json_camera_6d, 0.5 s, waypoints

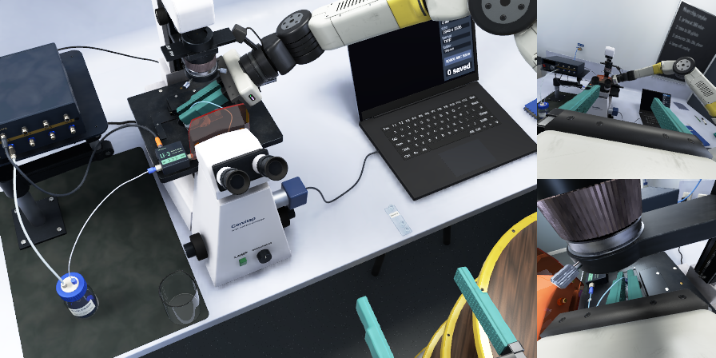R -157 -124 1051, -84 51 20, -34 -77 54, 8. L 165 131 618, -28 -72 63, 96 -25 14, 110. Camera 1791, 0 -58 -81
{"right": {"position": [-0.157, -0.124, 1.051], "rotation": [-0.428, -0.386, -0.818, -0.342, -0.768, 0.541], "gripper": 0.008}, "left": {"position": [0.165, 0.131, 0.618], "rotation": [-0.061, -0.646, -0.761, 0.958, -0.251, 0.136], "gripper": 0.110}}

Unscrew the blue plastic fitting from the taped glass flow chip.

{"right": {"position": [-0.154, -0.128, 1.051], "rotation": [-0.357, -0.271, -0.894, -0.640, -0.626, 0.445], "gripper": 0.005}, "left": {"position": [0.165, 0.131, 0.618], "rotation": [-0.061, -0.646, -0.761, 0.958, -0.251, 0.136], "gripper": 0.110}}
